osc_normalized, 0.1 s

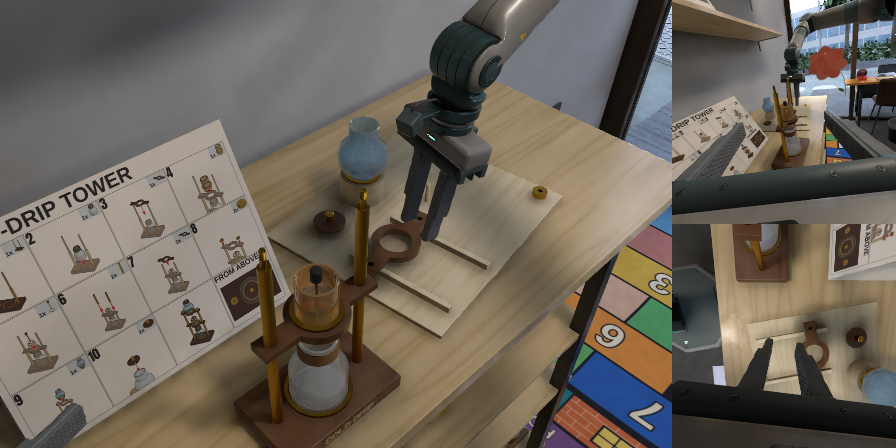R 546 -174 962, 8 11 -99, 95 -31 5, 36. L 484 358 1112, 19 -98 -10, -98 -19 0, 128. Camera 189 480 1611, 46 -59 -67, -78 -62 1

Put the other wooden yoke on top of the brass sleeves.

[0.055, -0.084, -0.082, -0.039, 0.024, 0.088, 0.43, 0.000, 0.000, 0.000, 0.000, 0.000, 0.000, -1.00]
